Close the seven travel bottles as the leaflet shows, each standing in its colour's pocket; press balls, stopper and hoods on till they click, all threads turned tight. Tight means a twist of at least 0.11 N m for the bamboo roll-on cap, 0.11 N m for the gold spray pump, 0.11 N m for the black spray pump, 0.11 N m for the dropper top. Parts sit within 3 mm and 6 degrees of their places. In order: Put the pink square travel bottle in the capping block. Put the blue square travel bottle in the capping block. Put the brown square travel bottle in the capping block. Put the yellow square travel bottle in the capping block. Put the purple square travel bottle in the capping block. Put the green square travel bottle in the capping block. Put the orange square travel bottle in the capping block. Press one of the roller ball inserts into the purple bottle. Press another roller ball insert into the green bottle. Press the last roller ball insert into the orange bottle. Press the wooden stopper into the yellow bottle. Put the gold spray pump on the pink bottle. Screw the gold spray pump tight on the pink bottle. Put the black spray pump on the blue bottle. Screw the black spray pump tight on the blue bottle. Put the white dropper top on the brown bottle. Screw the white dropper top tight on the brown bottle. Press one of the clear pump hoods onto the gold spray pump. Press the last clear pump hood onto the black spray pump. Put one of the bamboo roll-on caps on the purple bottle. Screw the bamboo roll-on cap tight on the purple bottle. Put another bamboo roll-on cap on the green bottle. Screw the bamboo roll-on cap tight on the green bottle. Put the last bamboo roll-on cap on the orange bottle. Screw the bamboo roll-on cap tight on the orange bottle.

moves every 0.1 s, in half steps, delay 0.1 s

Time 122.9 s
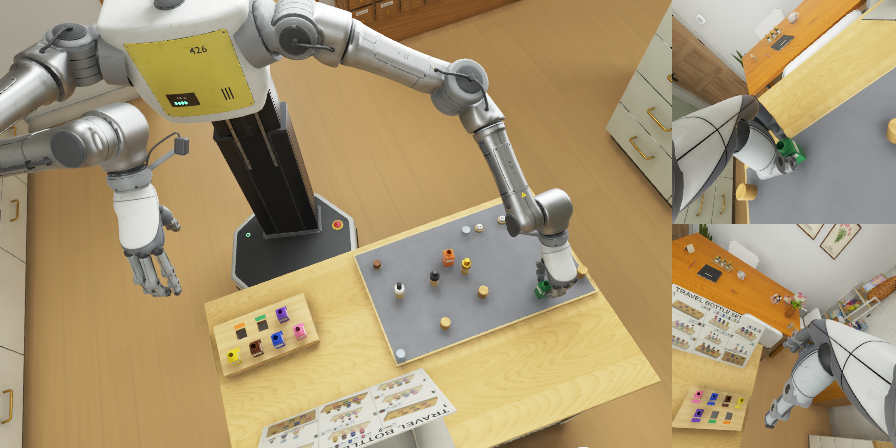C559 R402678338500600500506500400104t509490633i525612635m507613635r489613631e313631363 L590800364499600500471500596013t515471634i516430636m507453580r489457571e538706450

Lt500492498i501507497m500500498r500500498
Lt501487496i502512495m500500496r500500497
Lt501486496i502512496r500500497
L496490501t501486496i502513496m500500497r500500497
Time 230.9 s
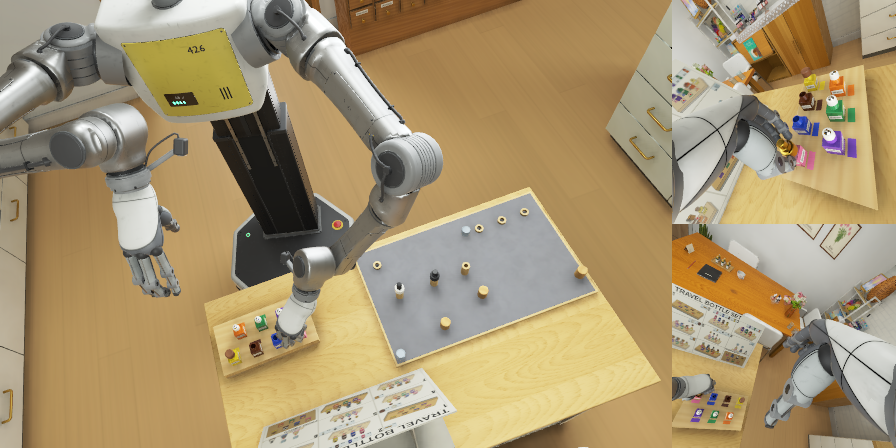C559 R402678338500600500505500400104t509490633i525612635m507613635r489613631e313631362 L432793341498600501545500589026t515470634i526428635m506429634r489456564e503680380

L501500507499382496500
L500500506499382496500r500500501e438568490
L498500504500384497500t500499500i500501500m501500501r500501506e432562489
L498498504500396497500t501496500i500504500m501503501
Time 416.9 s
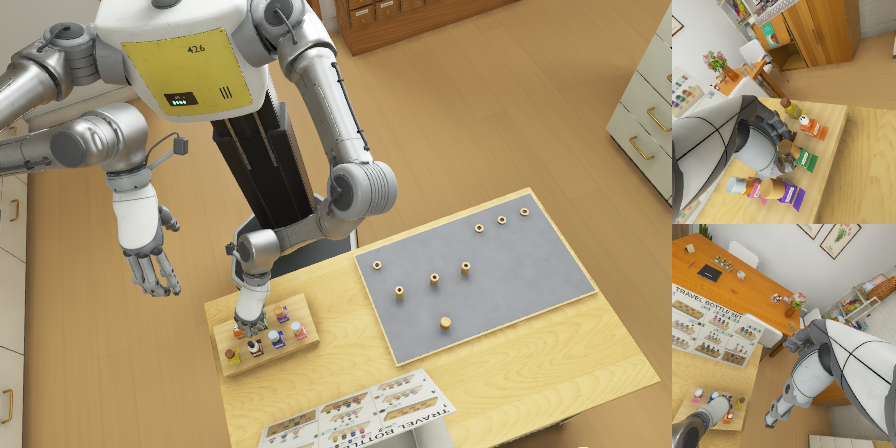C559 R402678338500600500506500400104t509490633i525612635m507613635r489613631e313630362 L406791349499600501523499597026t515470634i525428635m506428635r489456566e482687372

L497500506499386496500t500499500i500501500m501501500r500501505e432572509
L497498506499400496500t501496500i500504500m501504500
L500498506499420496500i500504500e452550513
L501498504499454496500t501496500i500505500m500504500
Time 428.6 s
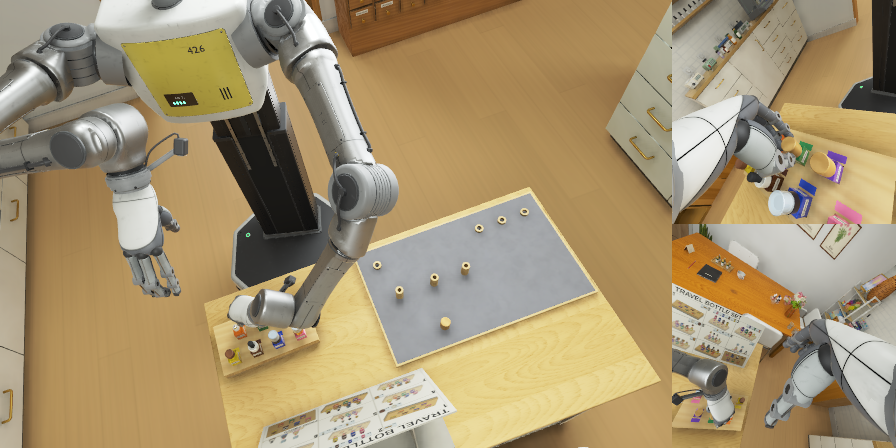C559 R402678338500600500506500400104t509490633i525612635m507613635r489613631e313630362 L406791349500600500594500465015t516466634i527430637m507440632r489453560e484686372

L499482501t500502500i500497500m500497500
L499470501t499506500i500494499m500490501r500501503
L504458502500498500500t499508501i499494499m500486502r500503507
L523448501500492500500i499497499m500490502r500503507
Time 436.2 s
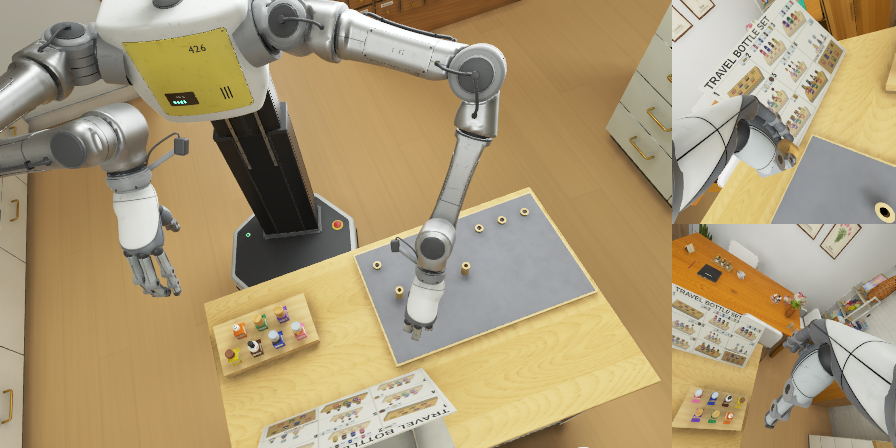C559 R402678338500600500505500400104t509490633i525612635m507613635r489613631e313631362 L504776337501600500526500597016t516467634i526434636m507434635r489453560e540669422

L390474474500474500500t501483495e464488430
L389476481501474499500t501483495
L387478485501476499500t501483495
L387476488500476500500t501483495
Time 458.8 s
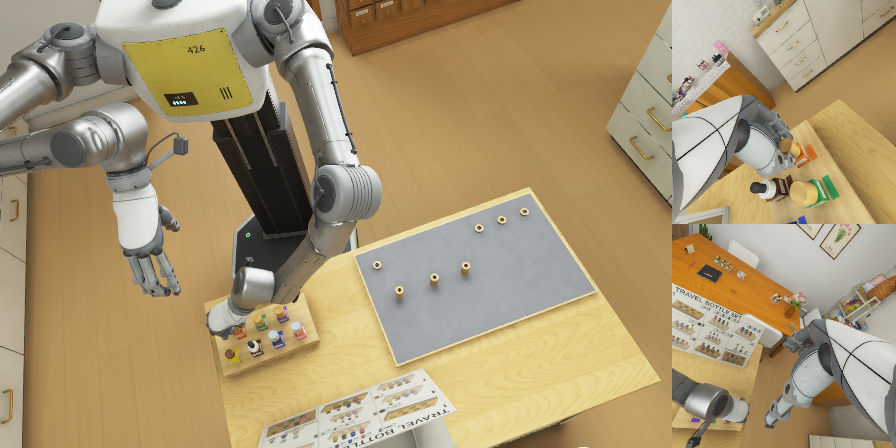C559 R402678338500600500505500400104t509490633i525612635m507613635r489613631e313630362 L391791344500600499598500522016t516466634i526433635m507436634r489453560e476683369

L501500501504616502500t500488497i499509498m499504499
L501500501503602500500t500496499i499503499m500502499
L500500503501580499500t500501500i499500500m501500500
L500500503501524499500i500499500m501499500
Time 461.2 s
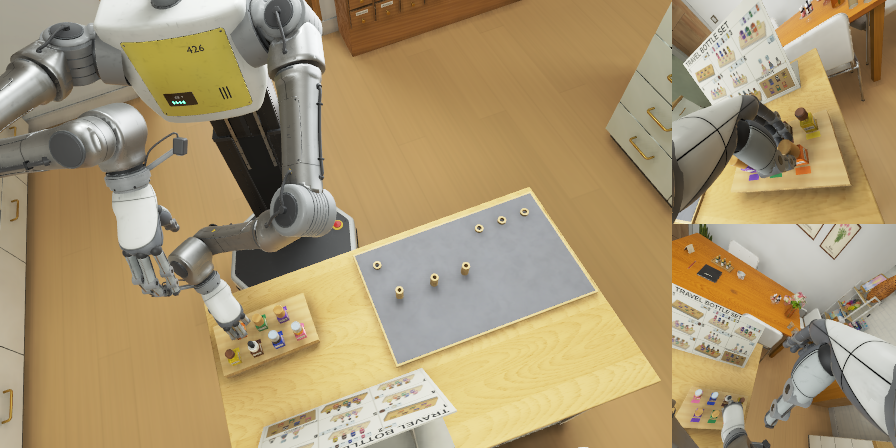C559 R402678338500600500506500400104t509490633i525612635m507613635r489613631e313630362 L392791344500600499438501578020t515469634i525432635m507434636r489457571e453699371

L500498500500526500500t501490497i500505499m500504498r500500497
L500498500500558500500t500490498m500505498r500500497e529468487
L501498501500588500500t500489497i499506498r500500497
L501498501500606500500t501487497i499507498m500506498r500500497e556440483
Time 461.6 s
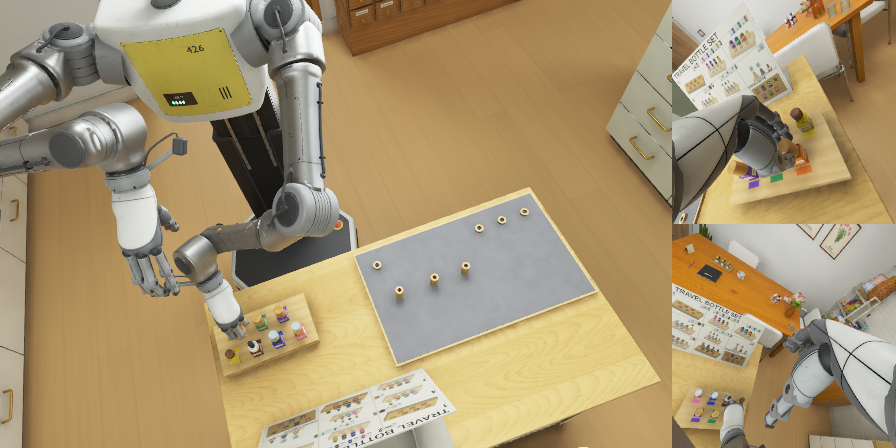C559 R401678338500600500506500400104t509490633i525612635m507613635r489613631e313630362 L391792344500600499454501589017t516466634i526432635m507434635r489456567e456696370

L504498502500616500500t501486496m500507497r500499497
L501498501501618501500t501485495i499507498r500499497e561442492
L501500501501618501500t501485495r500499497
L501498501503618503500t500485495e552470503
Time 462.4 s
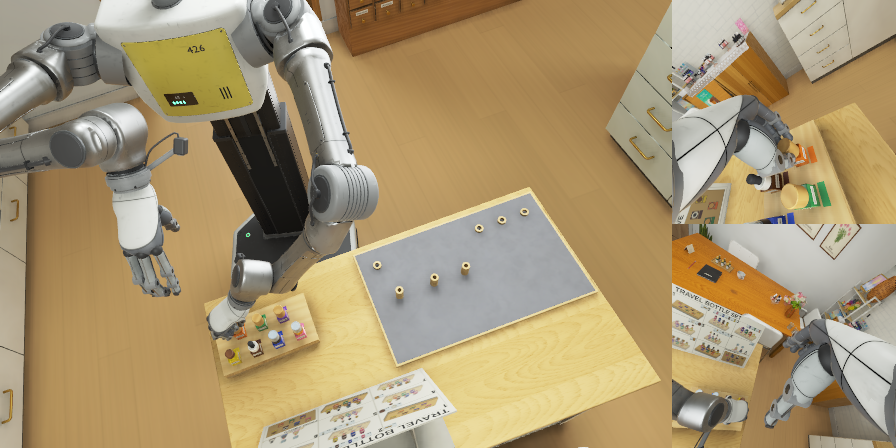C559 R402678338500600500505500400104t509490633i525612635m507613635r489613631e313630362 L391792344500600499591500542016t516466634i526432635m507434635r489454560e476681368

L504500502503618500500t500486496
L501500501503616500500t500488497i499506498m500505498
L499500501503602500500t500496499i499502499m500502499
L499498501503580500500t500500499i500499500m500499500
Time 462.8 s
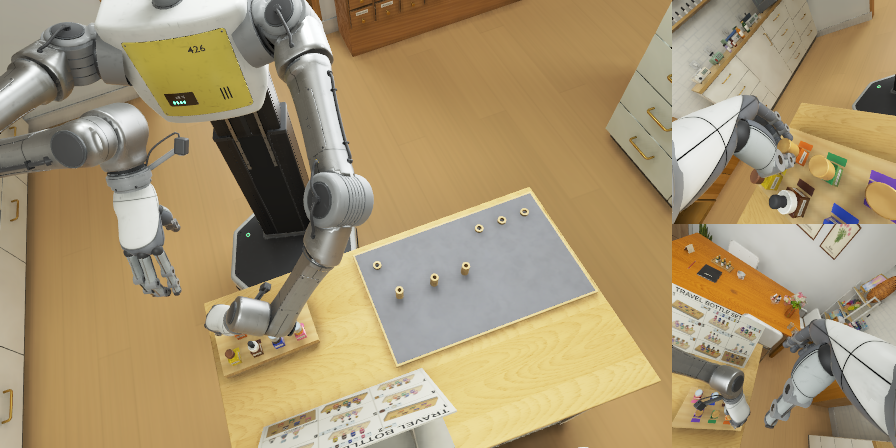C559 R402678338500600500505500400104t509490633i525612635m507613635r489613631e313630362 L392792344500600500592500460017t516466634i526433635m507434635r489453560e470689369

L500498503501524499500t500500499
L501498504501464499500t500501500i500499500m500499500
L503498503500418500500i500499500m500499500
L503498503500394500500t500502500i500497500m500497500
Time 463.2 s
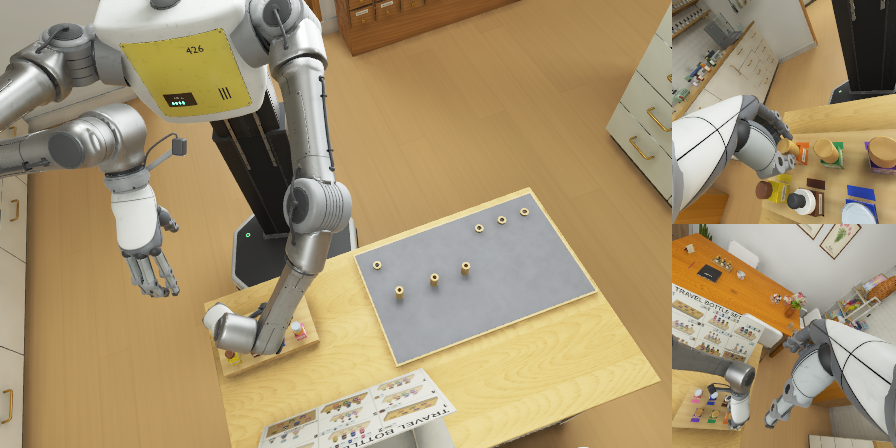C559 R401678338500600500506500400104t509490633i525612635m507613635r489613631e313630362 L391792344500600501582500442020t516468633i526431635m507432635r489453560e464691368

L503496503499384501500
L500496503499382501500
L496496501499382501500m500498500r500502504
L496496501499382501500r500502505e471466484
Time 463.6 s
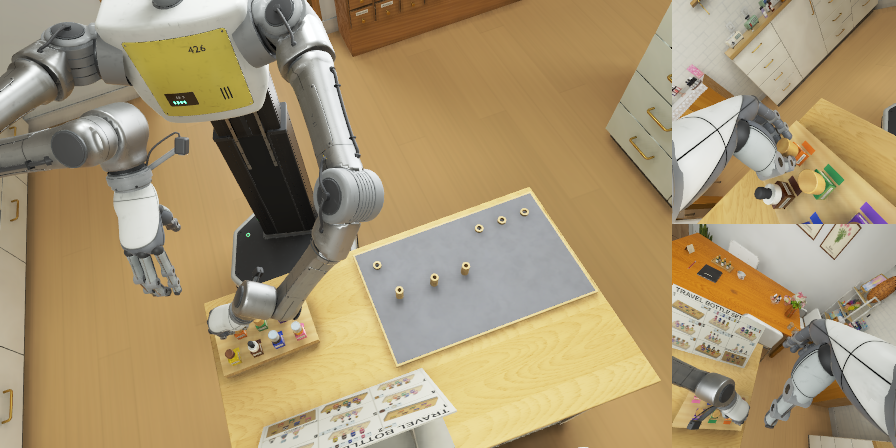C559 R402678338500600500506500400104t509490633i525612635m507613635r489613631e313630362 L392792344500600501599500517025t515470633i526428635m507429635r489453560e477685369

L497496503499382501500t500501501r500502507
L501498501497382500500e451508491
L503500503497384497500
L501498504497382497500i500499500r500500501e434540499
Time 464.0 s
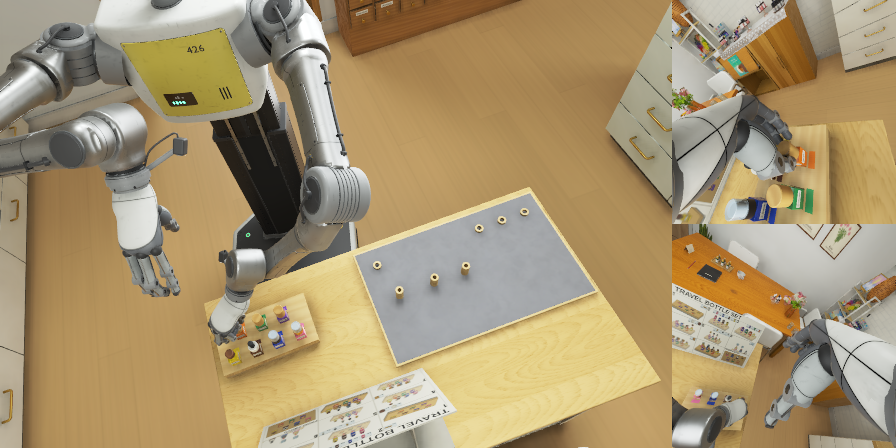C559 R402678338500600500505500400104t509490633i525612635m507613635r489613631e313630362 L391792344498600501553500584027t515471634i526428635m507428635r489456568e470681367

L501500507499382496500
L498498504499384496500t500498500i500500501m500501500r500501503e430558511
L498500504499398496500t501495500i500504500m500504500
L498498504499416496500t501495500i500505500
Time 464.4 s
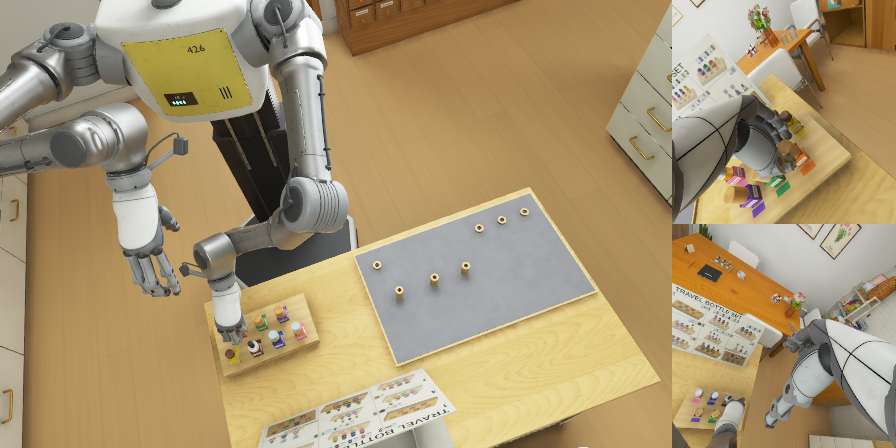C559 R402678338500600500506500400104t509490633i525612635m507613635r489613631e313630362 L392792344498600500473499596027t515471634i526427635m507428635r489456570e459691368

L500498506500448497500t501495500i500506500m500504500
Lt500501500i499500500m500504500
L501498501499496499500t500496499i499501500m500501500
Lt501489497i499504498m500503498r500499498
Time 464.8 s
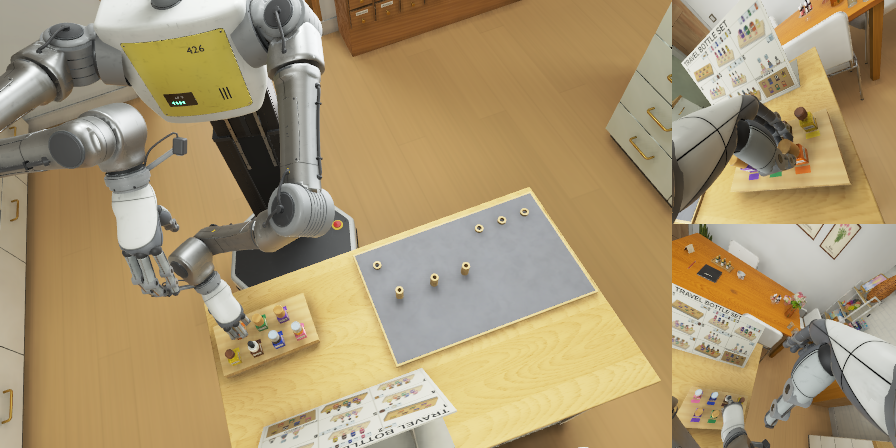C559 R402678338500600500506500400104t509490633i525612635m507613635r489613631e313630362 L392792344500600500438500578020t515468635i526432636m507432635r489457571e453698370

L500498503499502499500t502483495i499508498m500505498r500500497
L499500501500520500500t502478492i499511496m499509496r500500497
L499500501500542500500t502479492i498512496r500500497
L501500501500564500500t502478492i498515495m500510496r500500497
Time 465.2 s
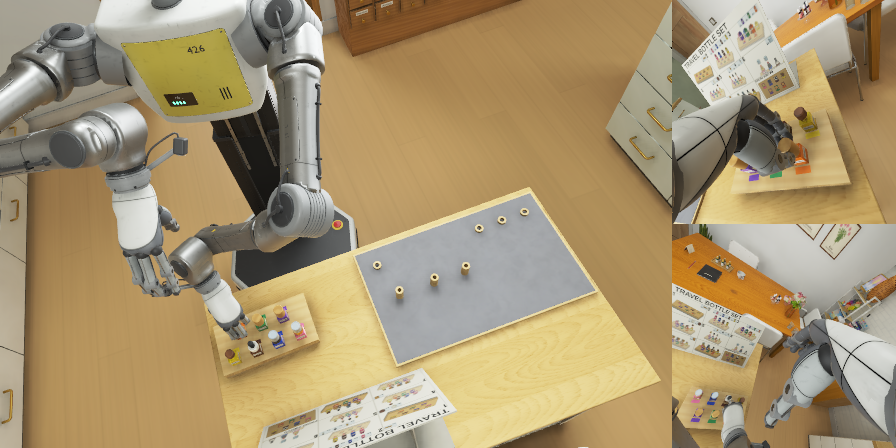C559 R402678338500600500506500400104t509490633i525612635m507613635r489613631e313630362 L392792344500600499442501581016t516465634i526431636m507433635r489457569e453697370

L504500502500580500500t502478492m500509496r500500497e547460489
L503500500500582500500t502475491i497516495m500510496r500500497
L501500501501578501500t502472489i497517494m500512495r500499497e544460491
L501500501501574501500t503470488i497518494r500499497
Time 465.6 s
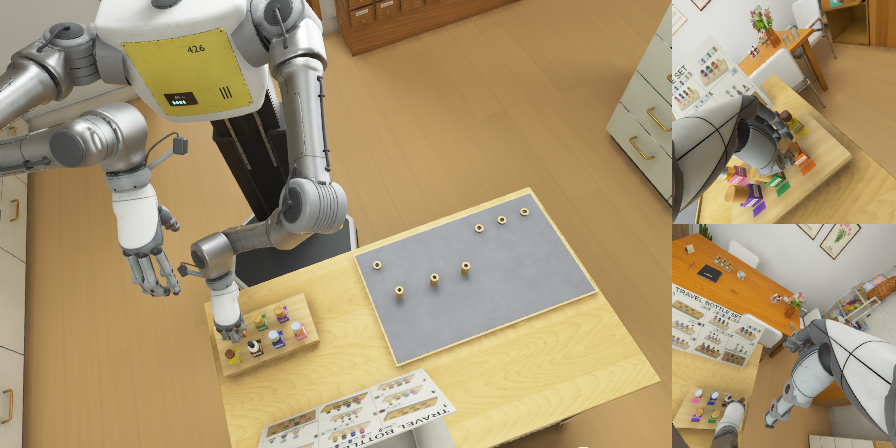C559 R402678338500600500506500400104t509490633i525612635m507613635r489613631e313630362 L392792344501600499489501599015t516464634i526432635m506434634r489456565e461690368

L501500501501574501500t503470488e541468497
L501500501501572501500t503470488r500499498e537470498
L500500503501572501500t503471487m499512494
L501500501503572503500t502471487r499498499e534486504
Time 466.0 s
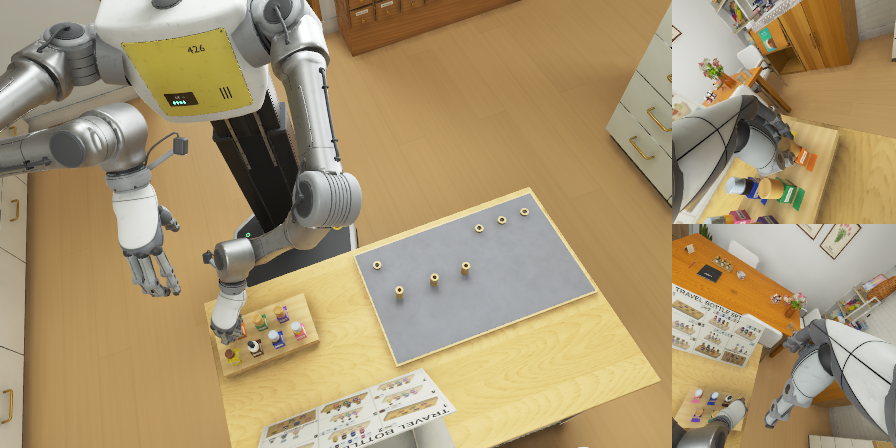C559 R402678338500600500506500400104t509490633i525612635m507613635r489613631e313630362 L392792344501600499540501591015t516464634i527432636m507434635r489455561e468683367

L501500501503574503500t502471488
L501500501501574501500t502472488i496518493
L501500501501574501500t502472488
L501502501501572501500t502472488
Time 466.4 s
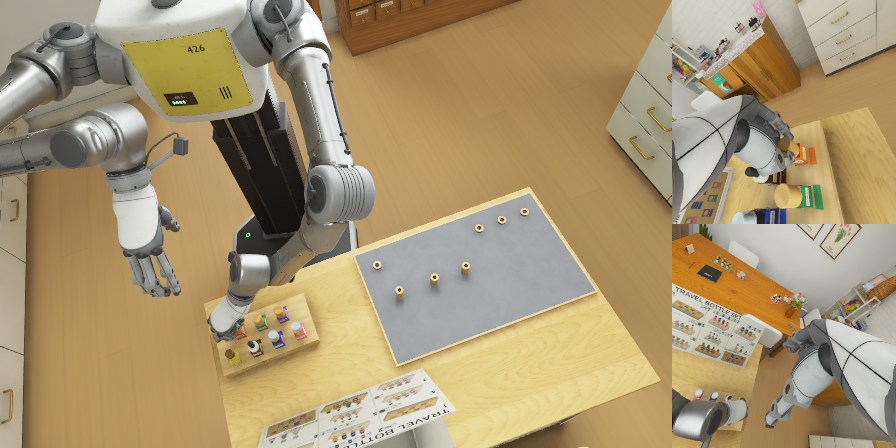C559 R402678338500600500506500400104t509490633i525612635m507613635r489613631e313630362 L392792344500600499581500559014t516463633i527432636m506434634r488453560e474680368

L501502501501572501500t502472488
L500502503501574501500t502472488i496518493
L500500503501574501500t502472488m501511495
L498500504503574500500t502472488i496519493
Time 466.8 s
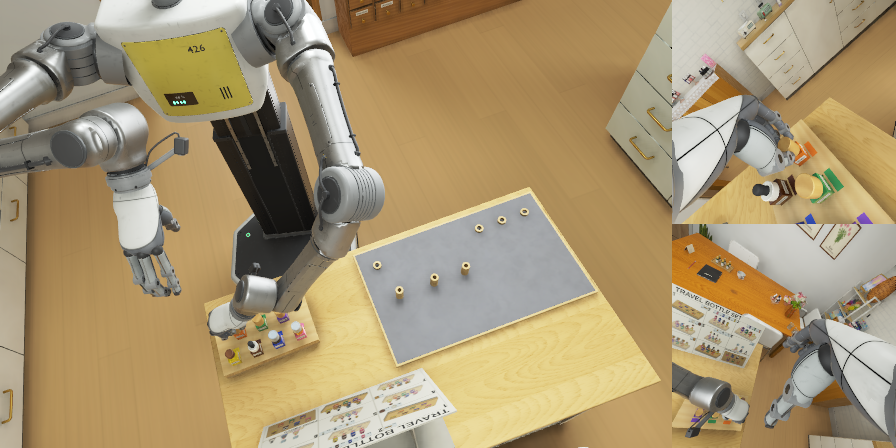C559 R402678338500600500506500400104t509490633i525612635m507613635r489613631e313630362 L392792344500600499599501512014t516463633i527432635m505435634r488453560e477685370

L498500504501570499500t502472488m501509496
L498500504501556499500t501475490m500504499e458526499
L500500506501540499500t501474489i496521492
L501502507501520499500t501473489i496522492
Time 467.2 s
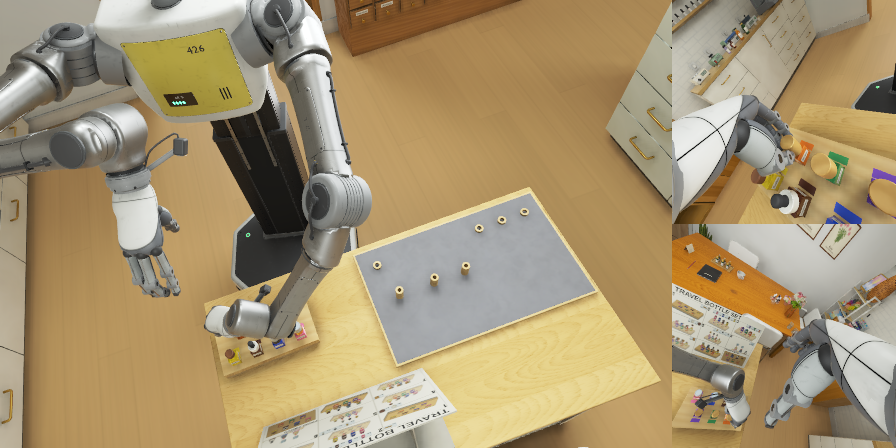C559 R402678338500600500505500400104t509490633i525612635m507613635r489613631e313630362 L392792343499600500594501465011t517462633i526430636m507441631r488453560e471689369

L501502507500508500500t502472488i497524491m500501500
Lt501472488
Lt501472488
Lt501472488
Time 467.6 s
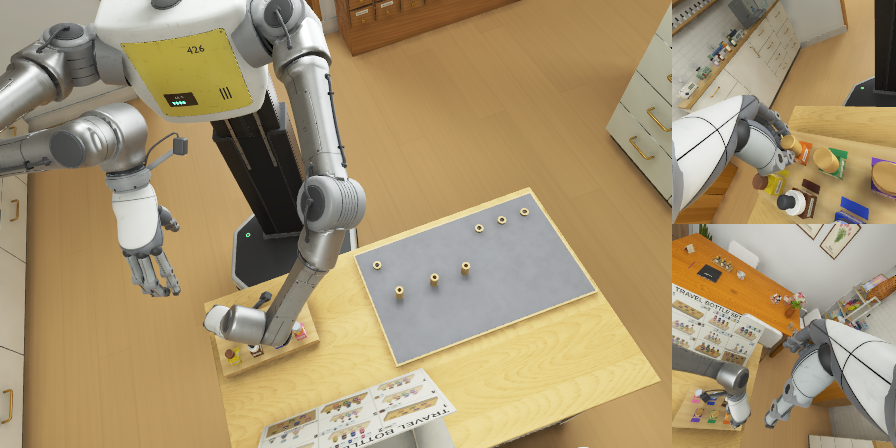C559 R402678338500600500506500400104t509490633i525612635m507613635r489613631e313630362 L391792343499600500590501456010t517462633i526430636m506442632r488453560e468691369

Lt501472488m500500501
L503500506t501477491i497519493
L501496504t500491497i499507498m500499500
L501492501t500501500i500499500m500500499
L501492501m500499499
L501492501m500499500
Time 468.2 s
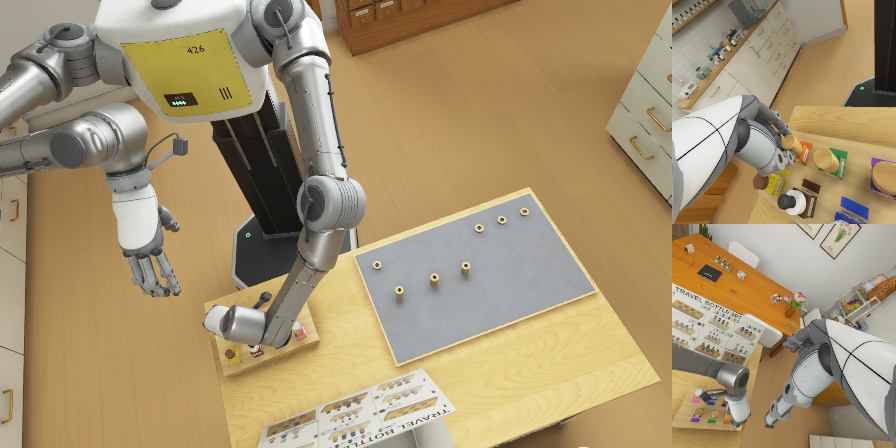C559 R402678338500600500506500400104t509490633i525612635m507613635r489613631e313630362 L392792343499600501590501456012t516463633i526429636m506442632r488453560e468690369

L500490503t500500499i500499500m500498501
L499484501t500502500i500498500m500497501
L499472501t499507500i500494499m500491501r500501503
L499460501500502500500t499504501i500499500m500493502r500502505
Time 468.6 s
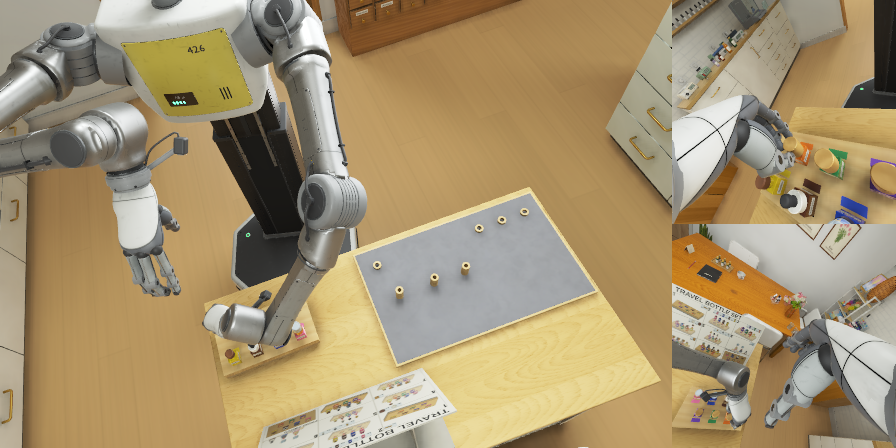C559 R402678338500600500506500400104t509490633i525612635m507613635r489613631e313630362 L392790343499600500590501456015t516465633i526427636m506440632r488453560e469689369

L493454504500510500500t499505501i500498500m500492502r500501505
L486458508500520500500t499506500i499496500m500491501r501501505
L477466511500528500500t499509500i499492500m500488501r501501505
L473472512501532499500t498510500i500490500m500488501r500501504
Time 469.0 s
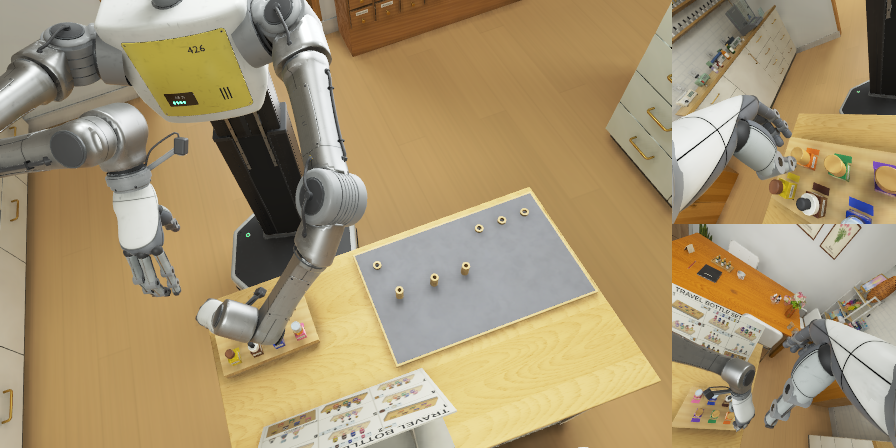C559 R402678338500600500506500400104t509490633i525612635m507613635r489613631e313630362 L390782344499600500586501450030t515472634i526423636m507429634r489455567e469682367

L471476510501536499500t498511500i500490500m500488501
L473482512500536500500t498511500i500489500m500489500r500501501
L473486512500536500500t498510500i500491500m500490500
L471486513500536500500i500495500r500500501
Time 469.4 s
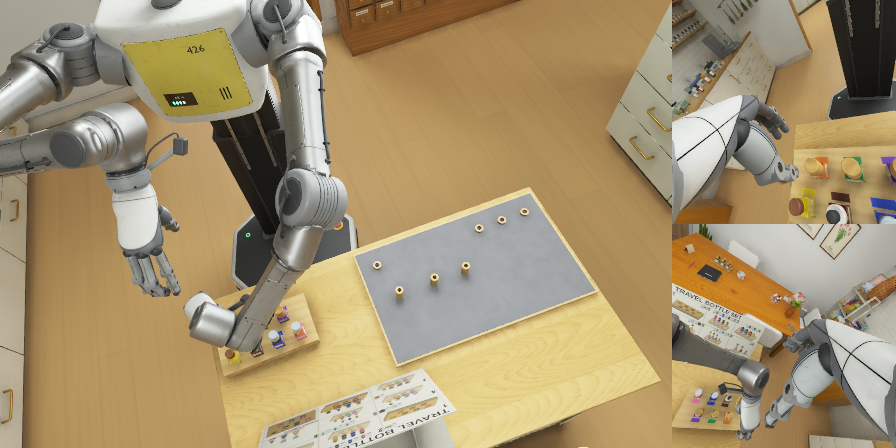C559 R402678338500600500505500400104t509490633i525612635m507613635r489613631e313630362 L385777346499600501572501430058t513486634i526410636m507413635r489456571e460680365

L473486515500538500500i500499500
L474488513499536499500i500501500
L473490512499536499500
L473490512501536499500
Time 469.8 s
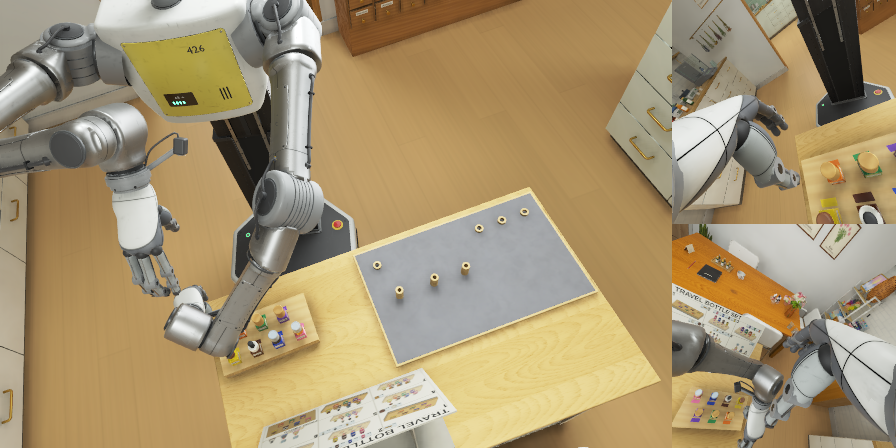C559 R402678338500600500506500400104t509490633i525612635m507613635r489613631e313630362 L379775348499600501551501414070t512492634i526405636m507407635r489456571e449680365

L474488513501536499500
L474488513499536499500
L476490512499532499500
L478490512500528500500
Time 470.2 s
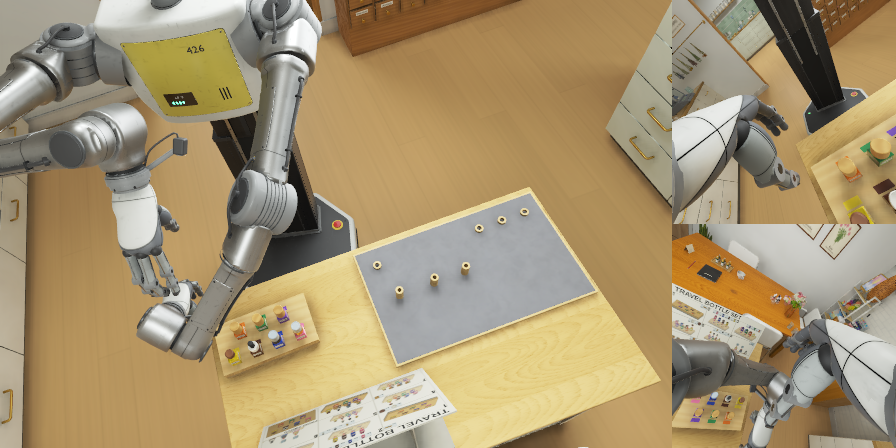C559 R402678338500600500505500400104t509490633i525612635m507613635r489613631e313630362 L373773350500600501527501404070t512492634i526406636m507407635r489456571e436681366

L484492509500524500500
L488494508500518500500
L493496507499512499500
L497496506499508499500
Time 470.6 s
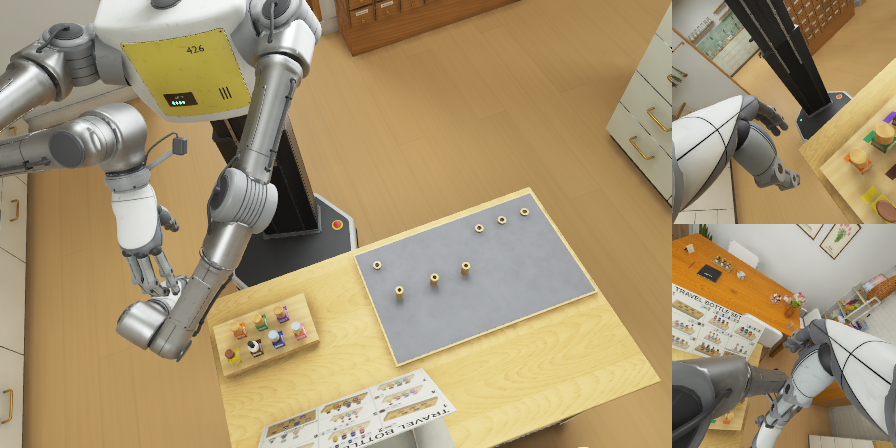C559 R401678338500600500506500400104t509490633i525612635m507613635r489613631e313630362 L369772351500600501510501400070t512492634i526406636m507407635r489456571e428681368

hold
hold
hold
hold
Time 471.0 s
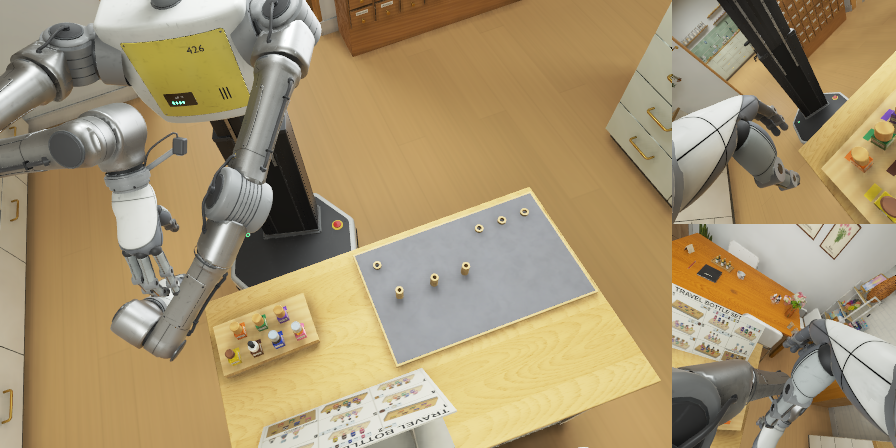C559 R401678338500600500506500400104t509490633i525612635m507613635r489613631e313630362 L369771352501600501506501400070t512492634i526406636m507407635r489456571e426681368

hold
hold
hold
hold
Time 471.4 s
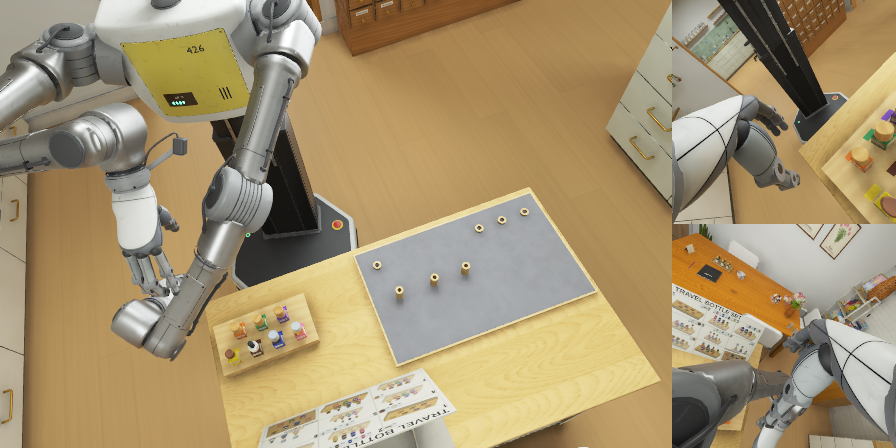C559 R401678338500600500506500400104t509490633i525612635m507613635r489613631e313630362 L369771352501600501506501400070t512492634i526406636m507407635r489456571e426681368

hold
hold
hold
hold
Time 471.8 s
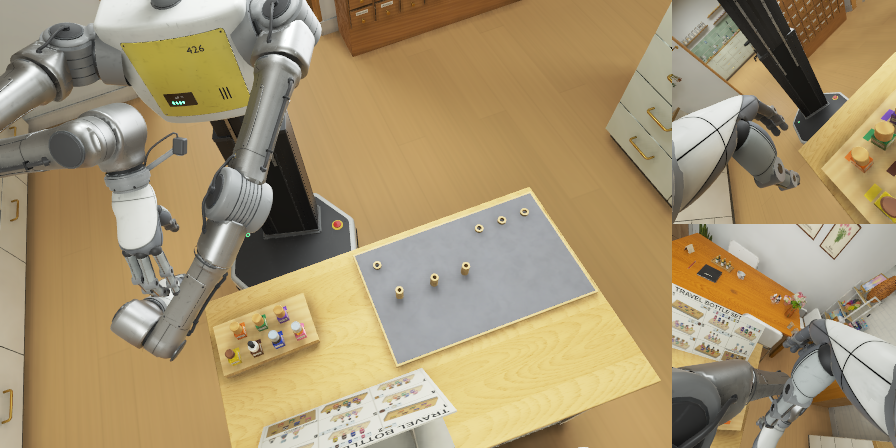C559 R401678338500600500506500400104t509490633i525612635m507613635r489613631e313630362 L369771352501600501506501400070t512492634i526406636m507407635r489456571e426681368

done
